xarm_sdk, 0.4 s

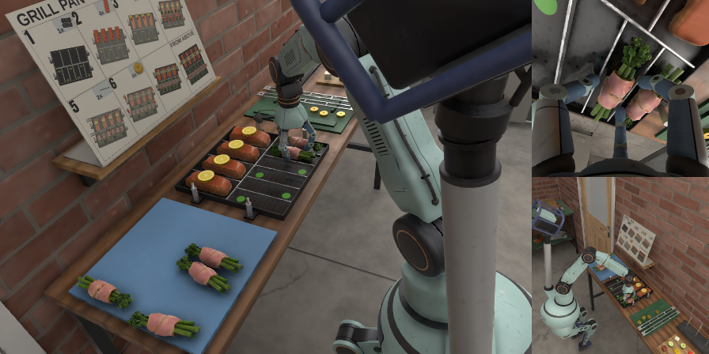R 359 -351 31, -1 -1 -100, -11 -99 1, 63, tips 0 -42 147, 32 19 146, -33 19 147. Base. Camera 24 550 692, 34 -71 -62, -93 -36 -10
arm.set_servo_cartesian([358.6, -351.2, 30.5, 179.6, 0.5, -6.1])
arm.set_gripper_position(374)
arm.move_thumb(0.0, -42.1, 146.7)
arm.move_index(32.1, 18.7, 146.0)
arm.move_middle(-33.3, 19.4, 146.6)
base.move(0.0, 0.0, 0.0)

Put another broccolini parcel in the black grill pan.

arm.set_servo_cartesian([358.7, -351.5, 29.9, 179.7, 0.5, -6.1])
arm.set_gripper_position(356)
arm.move_thumb(0.0, -35.8, 146.8)
arm.move_index(35.3, 20.0, 146.2)
arm.move_middle(-31.5, 18.3, 147.0)
